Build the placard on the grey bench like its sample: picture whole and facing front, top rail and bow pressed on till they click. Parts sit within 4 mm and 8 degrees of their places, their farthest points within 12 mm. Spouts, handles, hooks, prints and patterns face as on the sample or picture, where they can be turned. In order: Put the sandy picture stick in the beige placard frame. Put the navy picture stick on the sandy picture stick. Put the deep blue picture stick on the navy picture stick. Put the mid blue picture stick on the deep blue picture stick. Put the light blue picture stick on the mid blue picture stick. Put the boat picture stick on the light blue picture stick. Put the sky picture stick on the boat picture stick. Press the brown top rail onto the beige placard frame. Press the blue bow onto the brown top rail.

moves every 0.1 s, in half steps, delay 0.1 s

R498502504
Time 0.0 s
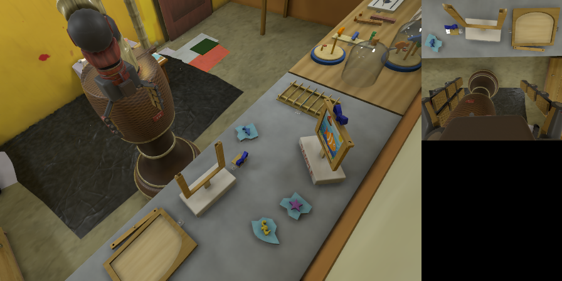C552 R429620368500600500433500426132e386492451

B502503500
B508511500
R500500502 B516522501
B524533501
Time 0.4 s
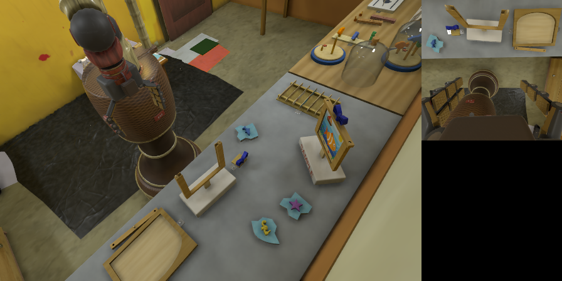C552 R434620368501600500433500426132e392492452

B530541501
B533547501
B535550501
B535550501
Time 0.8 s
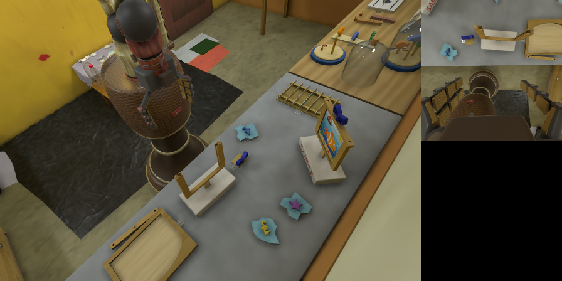C552 R459620374500600500433500426132e415492457

B533548501
B530543501
B525535501
B518525501
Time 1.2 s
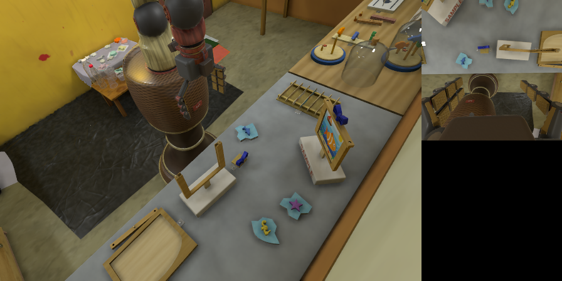C552 R482620380500600500433499426132e438492462

B510514500
hold
hold
hold
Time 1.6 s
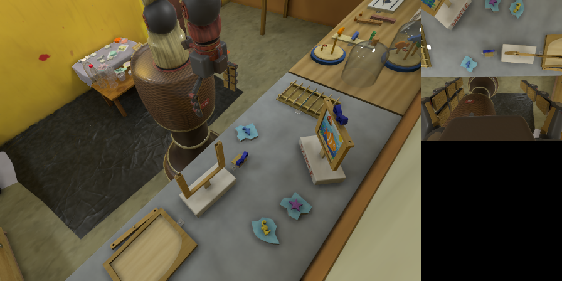C552 R485620380500600500433500426132e443492462

hold
hold
hold
hold
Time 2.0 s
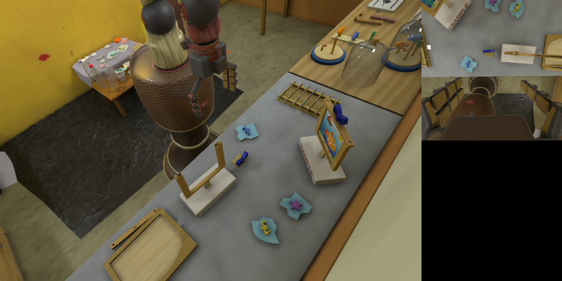C552 R486621380500600500433500426132e443492462

hold
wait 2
R498500502
hold
R498500502
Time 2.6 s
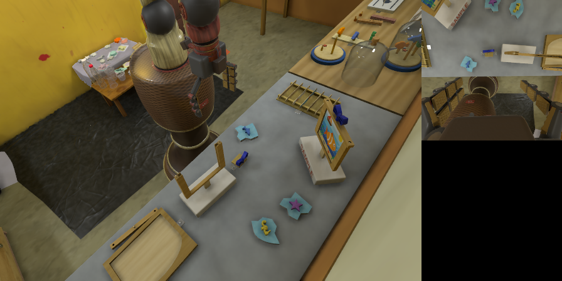C552 R486621380500600500433500426132e443492462

hold
hold
hold
hold
R496498504
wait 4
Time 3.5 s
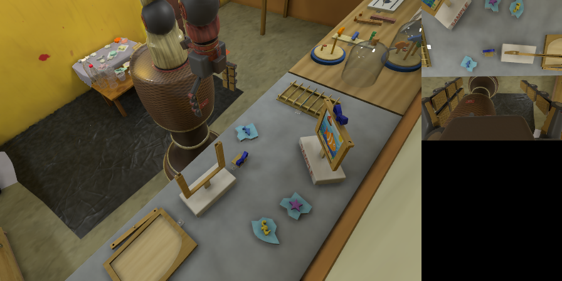C552 R486621380500600500433500426132e443492462

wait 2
R504502512500496500460
R512508524500490500460
R528516544500480500460
R542524562500472500500
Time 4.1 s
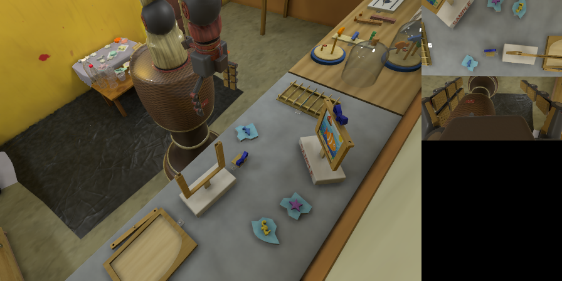C552 R488622384500600500437500422132e443492464

R550528576500468498500
R556530584500464498460
R556532586502462498460
R556534586502462498460
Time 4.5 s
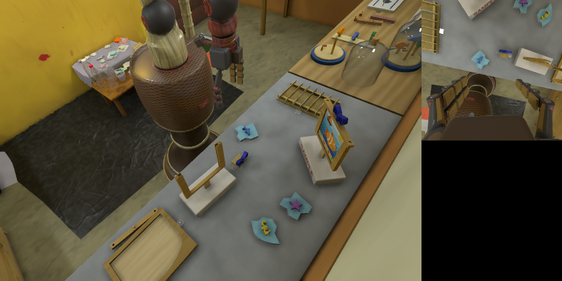C552 R500629400499600499459499409107e446492468

R558532584502462498460
R558532586502462498460
R558532584502462498460
R556534584502462498460
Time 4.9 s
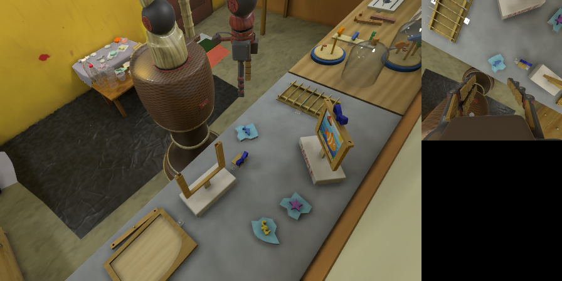C552 R513636418499600499487499401070e451494470

R556534584502462498460
R558532584502462498462
R558532584502462498500
R558534586504462498500
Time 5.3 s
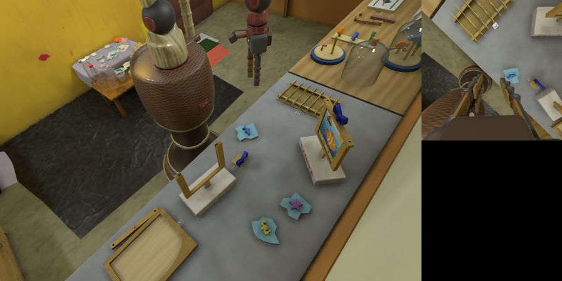C552 R527643436499600499516499401034e461496471

R558534586504462498500
R558532584502462498500
R558532584502462498500
R558532584502462498500
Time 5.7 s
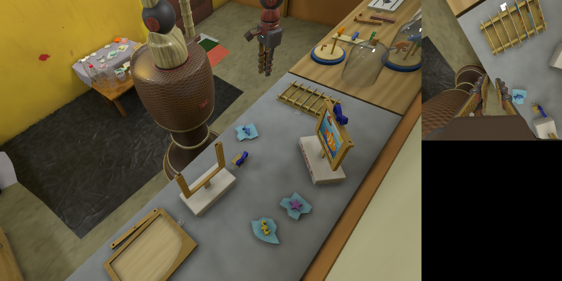C552 R540651455499600499543500410018e473501475

R558534584502462498500
R556534582502464498500
R548536570502468498500
R536538554502474498500
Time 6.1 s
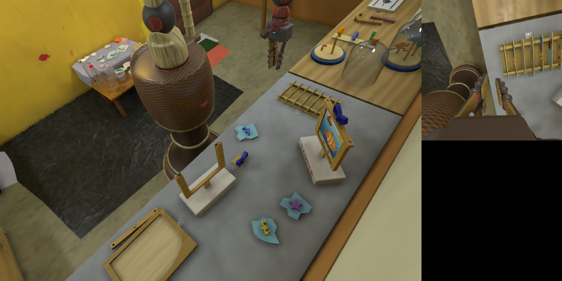C552 R553658472499600499566500425018e485507481

R520536532502486498500
R508530514
R502520504
R498512502
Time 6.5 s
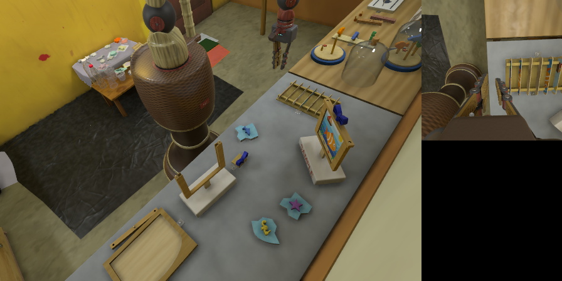C552 R558666478499600499573500431018e491511483

hold
hold
hold
hold
hold
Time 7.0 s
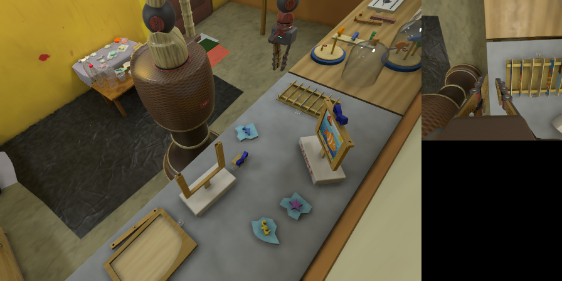C552 R558667478500600500572500431018e492512483

hold
R496498498
hold
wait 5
R504502492
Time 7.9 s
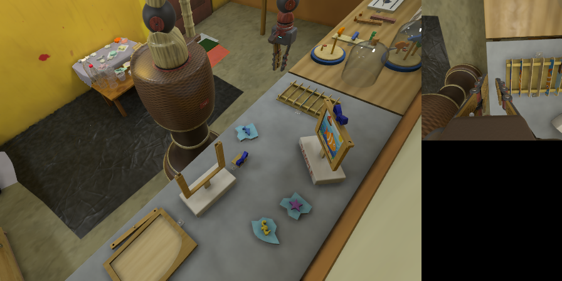C552 R557666478500600500572500431018e491511483

R514504482
R532506464
R548508446
R560510432
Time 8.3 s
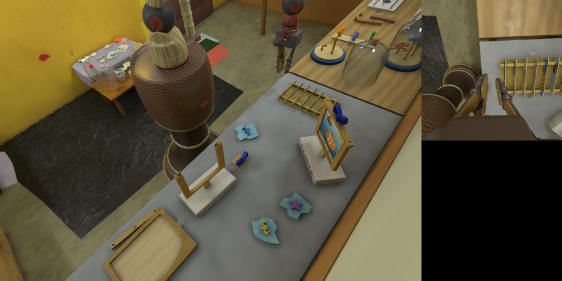C552 R564668470500600500572500431018e496515479

R566512426
R566514424
R566512422
R568512422
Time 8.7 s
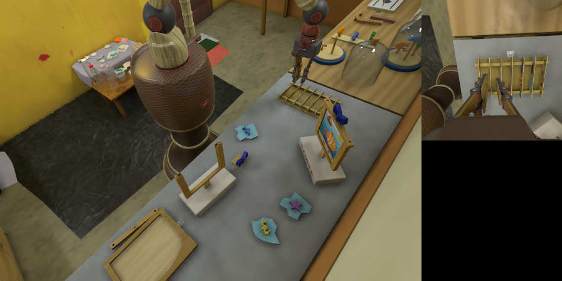C552 R580671453499600500572501431018e506523470

R568512422
R568512424
R566512426
R556510436
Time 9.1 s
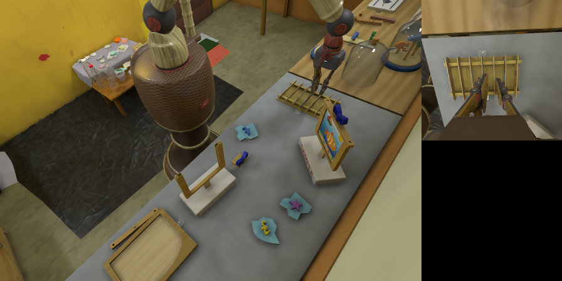C552 R595674436499600500572501431018e515534461

R546508448
R532504462500498498500
R520502476
R510500486
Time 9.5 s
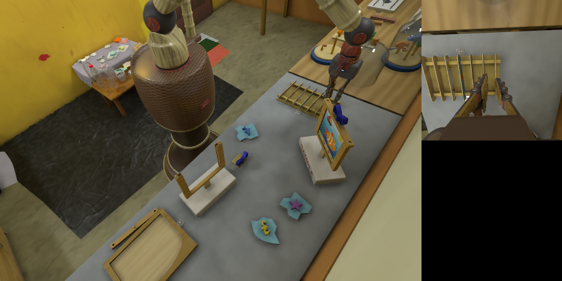C552 R603676427499600501573501432018e519541456

R506498492
hold
hold
hold
hold
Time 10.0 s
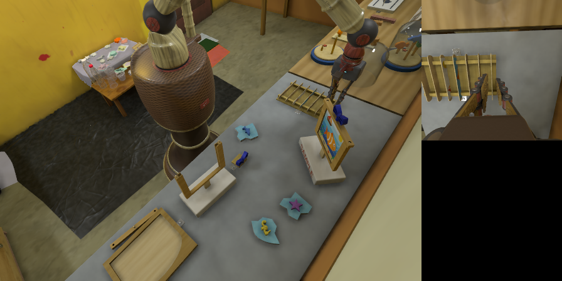C552 R604676426500600500573500432018e520542455

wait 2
R496508500
R494518498
R492528498500502500500
R494530498
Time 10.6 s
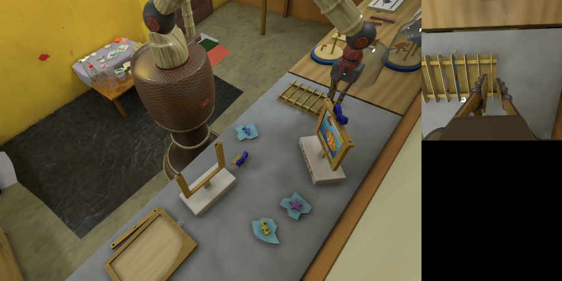C552 R604680425500600500573501431018e521544454

R496530500
R498522500
R498512502
R496506502
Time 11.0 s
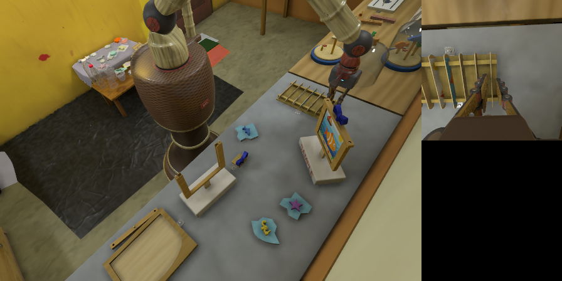C552 R604685425500600500572501431018e522547454

hold
hold
R496498500500500500482
hold
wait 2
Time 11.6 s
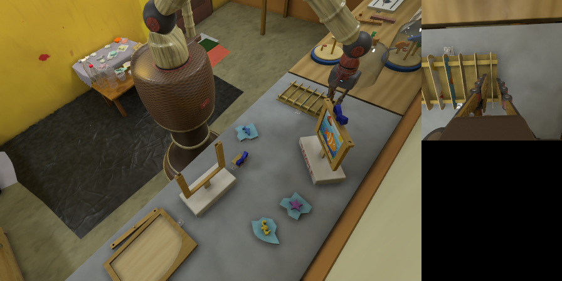C552 R604686425500600500572501431018e522548454

hold
hold
hold
hold
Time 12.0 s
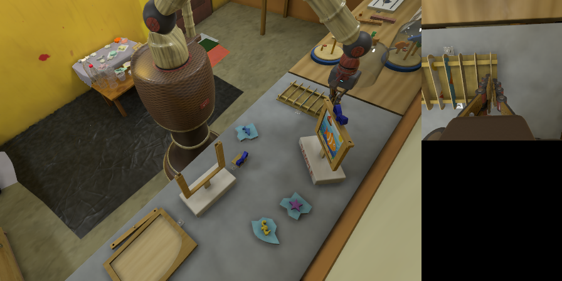C552 R604686425500600500572501431001e522548454

hold
hold
R496486500
R496470500
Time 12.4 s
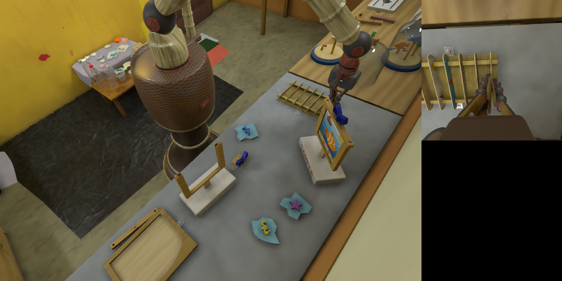C552 R603685425499600500572501431001e522547454

R496448500
R494428498
R488408494
R480396490
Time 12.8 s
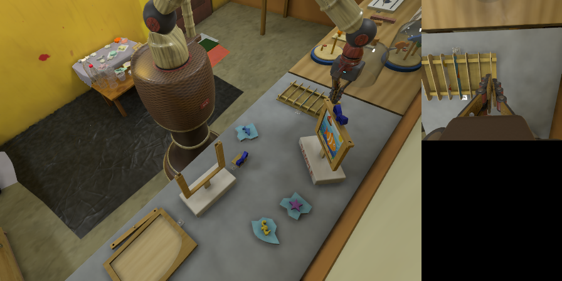C552 R602670425500600500572500431001e517537455

R472392484500502500500
R462394480
R458396478
R458396476
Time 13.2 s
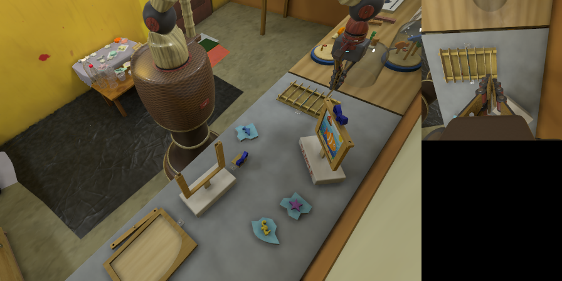C552 R595647421501600500572500430001e505523456

R458398476500502502500
R456398476
R448404472500502502500
R438414466
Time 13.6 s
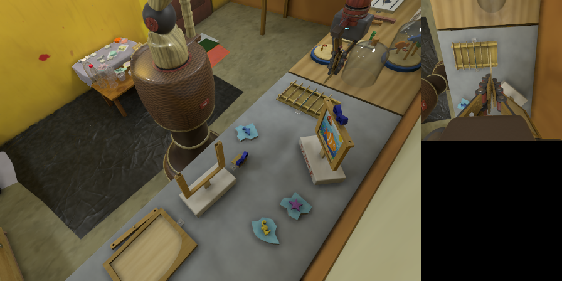C552 R586626416501600500571500430001e493511457

R424432456
R412452450500502502500
R404474446
R402490444
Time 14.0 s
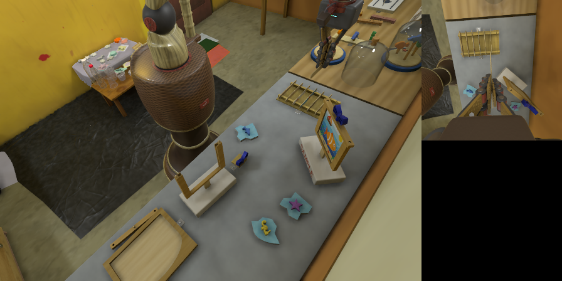C552 R568615405500600500570500429001e479503457

R402500444500502500500
R400502444
R400502444
R400504444498502502500
